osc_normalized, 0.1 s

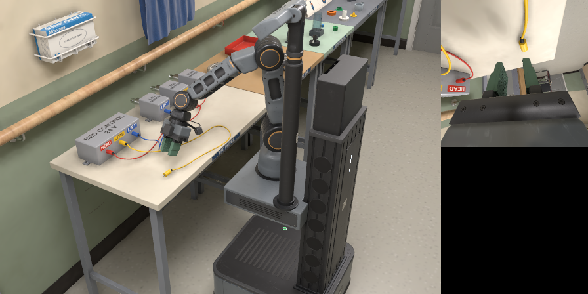R 361 267 79, 9 49 -86, -97 22 2, 30. Base. Camera -597 1437 1052, 45 -71 -54, -85 -52 -2

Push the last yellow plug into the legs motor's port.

[-0.034, -0.003, -0.013, -0.028, 0.001, 0.060, 0.37, 0.000, 0.000, 0.000]
